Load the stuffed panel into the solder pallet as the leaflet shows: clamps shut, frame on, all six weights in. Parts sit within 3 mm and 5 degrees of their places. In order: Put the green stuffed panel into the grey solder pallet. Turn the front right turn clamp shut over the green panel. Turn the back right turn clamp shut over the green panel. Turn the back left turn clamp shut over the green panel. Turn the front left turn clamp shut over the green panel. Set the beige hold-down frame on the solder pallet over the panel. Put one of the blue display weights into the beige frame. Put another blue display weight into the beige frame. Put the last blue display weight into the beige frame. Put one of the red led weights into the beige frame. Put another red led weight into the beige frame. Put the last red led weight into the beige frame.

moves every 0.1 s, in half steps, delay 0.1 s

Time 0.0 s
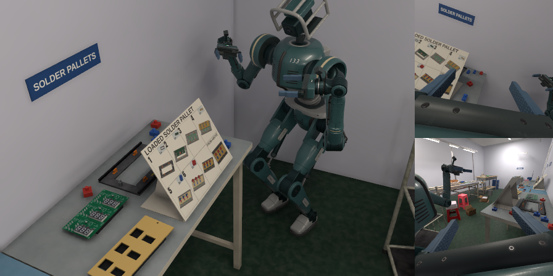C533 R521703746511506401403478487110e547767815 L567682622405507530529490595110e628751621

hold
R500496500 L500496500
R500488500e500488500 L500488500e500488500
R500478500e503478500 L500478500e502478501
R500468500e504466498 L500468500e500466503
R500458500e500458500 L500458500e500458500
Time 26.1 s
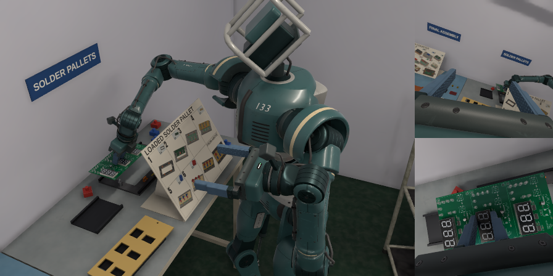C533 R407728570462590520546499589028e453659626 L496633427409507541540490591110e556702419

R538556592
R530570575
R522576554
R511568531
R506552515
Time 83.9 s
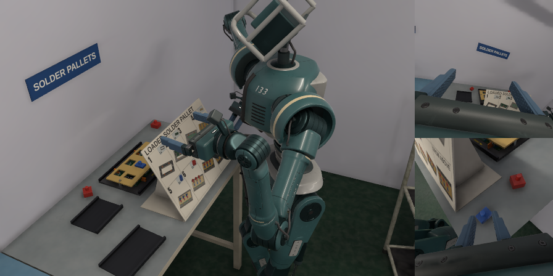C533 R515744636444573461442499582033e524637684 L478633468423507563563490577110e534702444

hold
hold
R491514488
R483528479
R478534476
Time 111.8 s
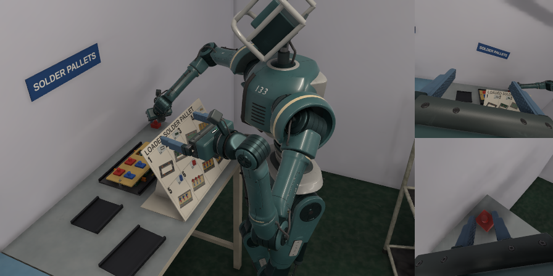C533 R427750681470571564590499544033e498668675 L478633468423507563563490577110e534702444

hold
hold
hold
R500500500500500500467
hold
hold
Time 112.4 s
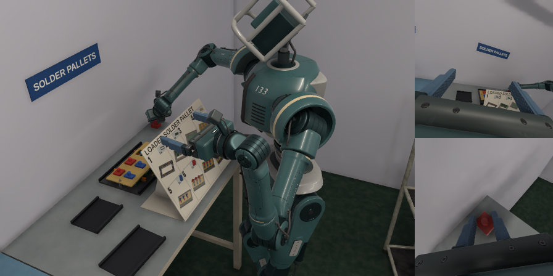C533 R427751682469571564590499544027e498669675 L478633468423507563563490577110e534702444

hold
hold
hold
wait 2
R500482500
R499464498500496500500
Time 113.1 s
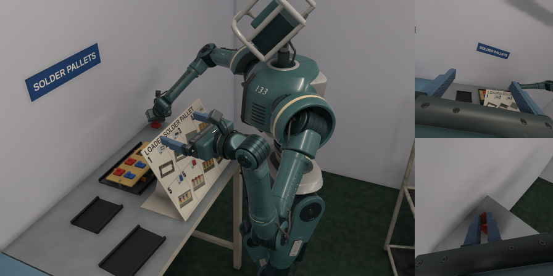C533 R427751682469571564590499544013e498669675 L478633468423507563563490577110e534702444

R493448483499478503500
R488446464499456503500
R484450437500444500500
R483460417500442500500
R481472402500440500500
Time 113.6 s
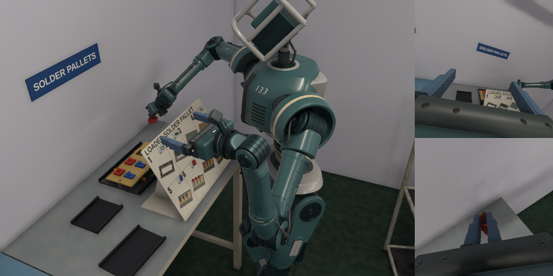C533 R424739673451571551571500570013e505663680 L479633468423507563563490577110e534702444

R482480398500440500500
R481486391500440500500
R482492389498440501500
R484498388498440501500
R487502389498440501500
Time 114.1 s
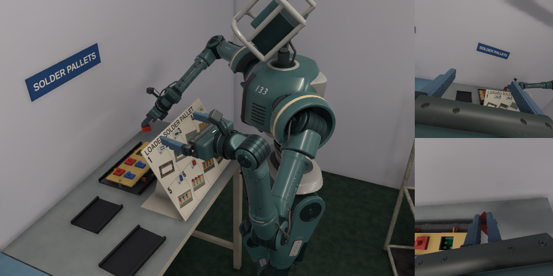C533 R419735645432571517524499597013e506662680 L478633468423507563563490577110e534702444

R488508393500442500500
R491514400500444500500
R493518417498448501500
R494522436498454501500e479502489
R498520462500464500500
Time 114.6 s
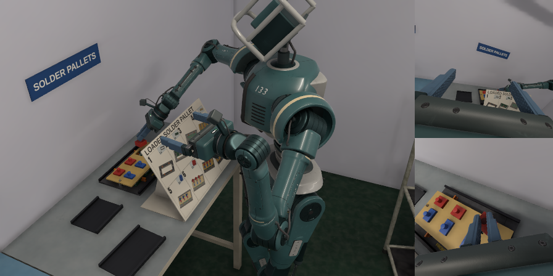C533 R417738620432572485478499597013e500666677 L478633468423507563563490577110e534702444

R499516481500474500500
R502512493500486500500
hold
hold
R500500500500500500500
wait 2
R500502500
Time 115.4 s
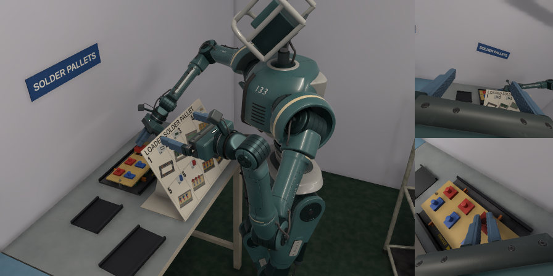C533 R416742615437572471458499591013e498666676 L478633468423507563563490577110e534702444

R501506497
R500510496500498500500
R499512498
R500512500
R500512500
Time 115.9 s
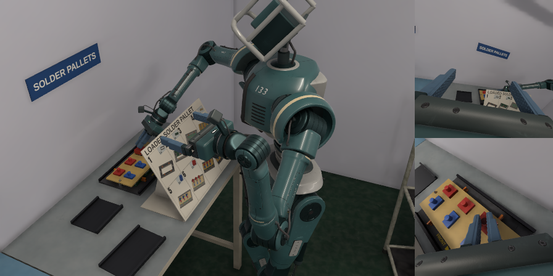C533 R416745614437572471457499590013e497666675 L478633468423507563563490577110e534702444

R500510500
R500510500
R500512500
R500512500
R500512500
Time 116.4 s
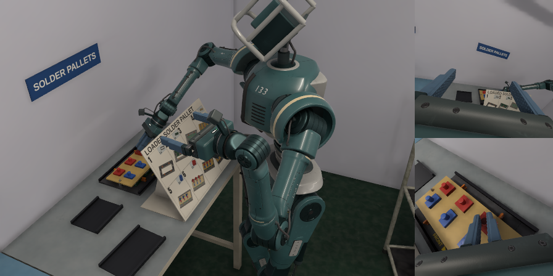C533 R416748614437572471457499590013e496668674 L478633468423507563563490577110e534702444

R500510500
R500500500
hold
hold
hold
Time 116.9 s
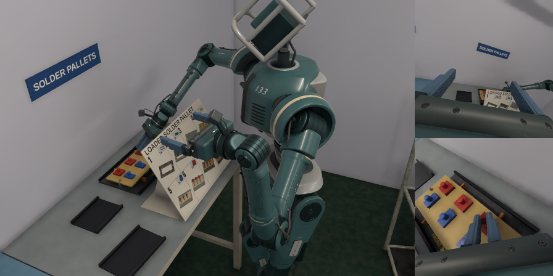C533 R416748614437572471457499590013e496668674 L478633468423507563563490577110e534702444

hold
hold
R500500500500500500516
hold
hold
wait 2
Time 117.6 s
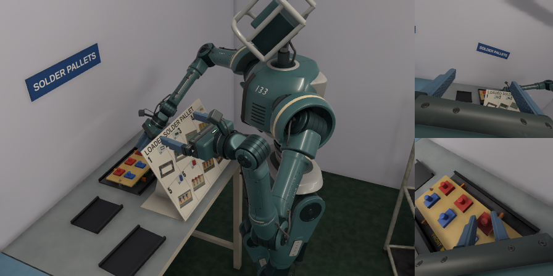C533 R416748614437572471457499590029e496668674 L478633468423507563563490577110e534702444

R502482499
R503460501500500500540
R508430505500500500540
R518406514500500500540
R544414530500500500540
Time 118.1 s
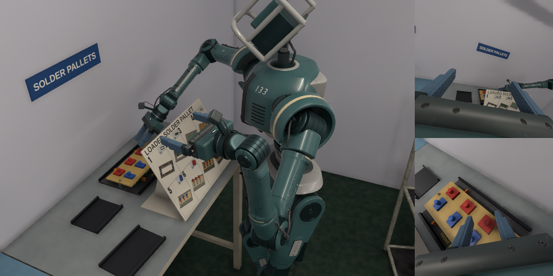C533 R417737615437572471457499590048e499665676 L478633468423507563563490577110e534702444

R568440549500500500540
R581466559500500500540
R581482559500500500539
R568490549
R550488534
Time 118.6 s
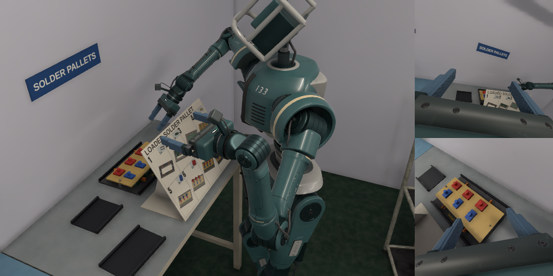C533 R434726627437572471458500591089e522655686 L478633468423507563563490577110e534702444

R529490519
R513494510
hold
hold
hold
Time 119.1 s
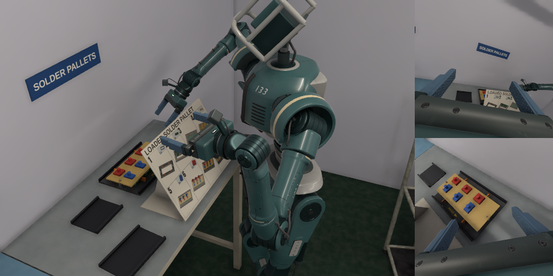C533 R442724632437572471458500591110e531650687 L478633468423507563563490577110e534702444

hold
hold
hold
hold
hold
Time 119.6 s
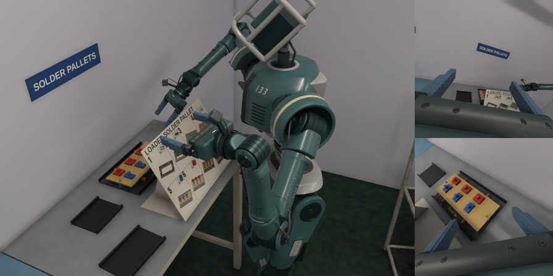C533 R442724632437572471458500591110e531651687 L478633468423507563563490577110e534702444

hold
hold
hold
hold
hold
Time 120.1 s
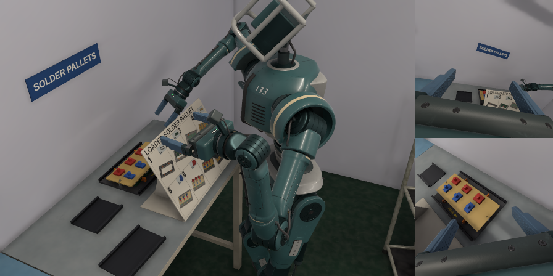C533 R442724632437572471458500591110e531651687 L478633468423507563563490577110e534702444

done
